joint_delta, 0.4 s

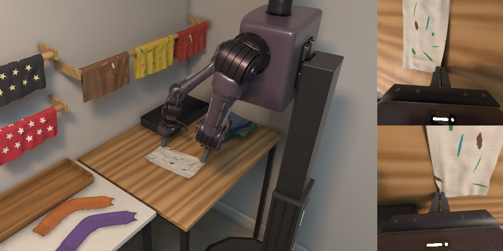R joints 55 9 -103 47 -40 -16 -55, 529 -54 819, 20 9 -97, 0 100 9, 2. L joints 16 -4 -80 60 11 -84 65, 311 -57 818, 21 33 -92, 0 -94 -34, 2. Torso joints 943. Base. Camera -287 1061 1822, 44 -72 -54, -84 -53 3

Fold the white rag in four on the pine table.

R501508500506501502498519 L500497501498499498499519 B500500500
